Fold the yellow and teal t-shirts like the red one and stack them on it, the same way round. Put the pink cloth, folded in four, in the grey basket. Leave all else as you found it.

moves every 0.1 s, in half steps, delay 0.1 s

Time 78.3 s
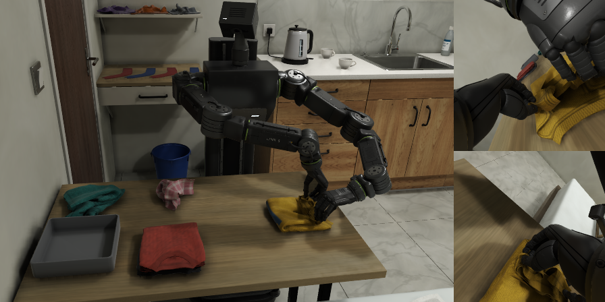C525 R573674537465594497593535509006t513530604i518548605m503549605r490548602l477548592e495614550 L576674507459591492589542518007t513470605i517451606m503451605r490452602l477451592e621630584

R496494501500500494500t500498500i501503500m500503500r500505500l500505500e492514496 L497494503502500493500t500500499i500498500m500498500r500496500l500496500
R496494501502500493500t500496500i501506500m500506500r500507500l500507500e486506496 L496494501502500493500t500504499i500494500m500494500r500493500l500492500
R496494501501500491500t500498500i500503500m500502500r500503500l500504500e483502495 L496494501501500491500t500500499i500499500m500499500r500499500l500498500
R496494501500500489500t500494500i500506500m500506500r500506500l500507500 L496494501502500489500t500506500i500494500m500494500r500494500l500493500
R496494501500500489500t500498500i500502500m500502500r500502500l500502500 L496494501502500487500t500502500i500498500m500498500r500498500l500498500
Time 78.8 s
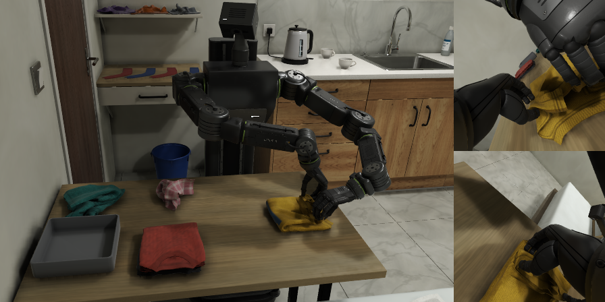C525 R573673537469595497595531509022t512522605i518556605m503557605r489557602l477558592e492615549 L576673507463593493591537518020t513477604i517444605m503444605r490443602l477442592e621629584

R494494500500500487500t500494500i500506500m500506500r500506500l500506500 L496494501504500486500t500508500i500493500m500493500r500493500l500493500
R494494502502500487500t500498500i500502500m500502500r500502500l500502500 L494494502502500487500t500502500i500498500m500498500r500498500l500498500
R494494500502500487500t500493500i500507500m500507500r500507500l500507500 L492494503504500486500t500507500i500493500m500493500r500493500l500494500
R494496500502500487500t500498500i500502500m500502500r500502500l500502500 L492494503504500486500t500502500i500498500m500498500r500498500l500498500
R493496498502500487500t500493500i500507500m500507500r500507500l501506500 L494494502503500484500t500507500i500493500m500493500r500493500l500493500
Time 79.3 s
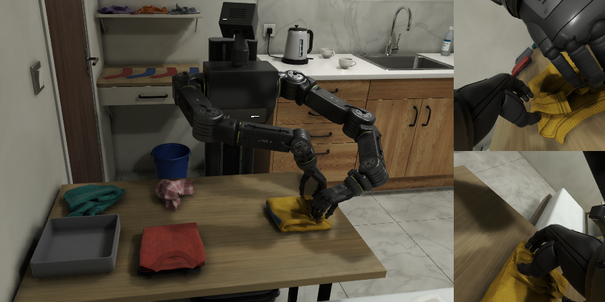C525 R573672537477597498597523509033t512517604i518562605m503562605r489563602l476564592e488616548 L576672507472596494594529519032t513483604i517439605m503438605r490438602l477436592e621626583

R491496499502500487500t500498500i500502500m500501500r500502500l501501500 L492494503501500485500t500502500i500498500m500498500r500499500l500498500
R491496499502500487500t500493500i500507500m500506500r500507500l500507500 L492494503501500485500t500507500i500493500m500494500r500494500l500494500
R491496499502500487500t501498500i500501500m500501500r500501500l500502500 L492494501502500487500t500502500i500498500m500499500r500499500l500499500
R491496499502500487500t501493500i500506500m500507500r500506500l500504500 L492494501504500486500t500507500i500494500m500494500r500493500l500494500
R491494499500500487500t500498500i500501500m500502500r500501500l500501499 L492496503504500486500t500502500i500499500m500498500r500498500l500499500
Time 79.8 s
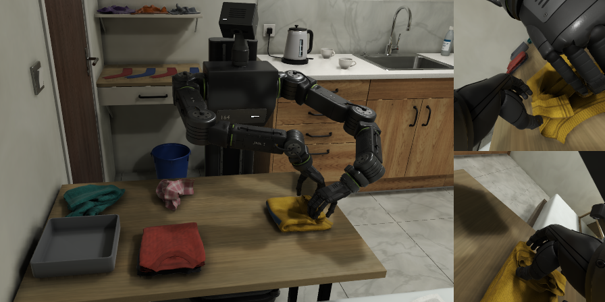C525 R572672536486599499599514509047t512510605i518570605m503569605r489570602l477572592e483618547 L575672507481598496596519519046t512490604i518431606m503431605r490431602l477429592e621623582

R490496497500500489500t500493500i500507500m500507500r500507500l500504499 L492494503504500486500t500507500i500494500m500493500r500493500l500494499
R493496498500500489500t500498500i500502500m500502500r500502500 L492496503502500487500t500502500i500498500m500498500r500498500l500499500
R493496498501500491500t500494500i500506500m500506500r500506500l500506498 L492496503502500489500t500507500i500493500m500493500r500494500l500494498
R494496500501500491500t500497500i500502500m500502500r500502500 L492496503501500491500t500502500i500498500m500498500r500498500l500497499
Rt500496500i500504500m500504500r500504500l500505498 L494496502t500504500i500496500m500496500r500496500l500496498
